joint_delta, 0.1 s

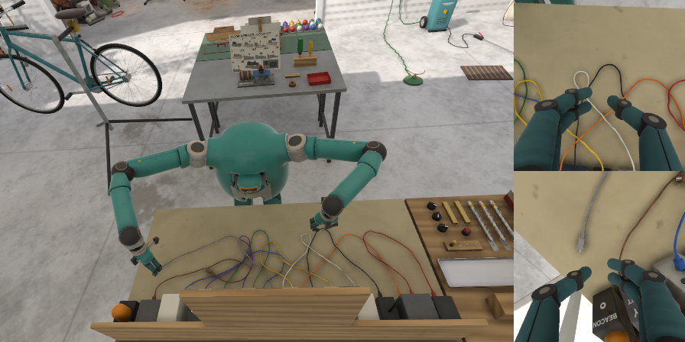R joints 100 88 -88 94 100 -74 -34, 516 -410 953, 11 0 -99, 49 87 5, 22, tips 0 -20 145, 12 19 147, -12 19 147. L joints 102 92 -79 116 115 -92 -44, 371 311 994, -22 -5 -97, -1 100 -5, 22, tips 0 20 146, 12 -18 147, -12 -19 146. Torso joints 450. Base. Camera 977 144 2038, -67 -8 -74, -1 100 -10

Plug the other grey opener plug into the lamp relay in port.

R491542498564483507663499t500500500i500500500m500501500 L500500500499500500500501t500500500i500500500m500500500 B500500500
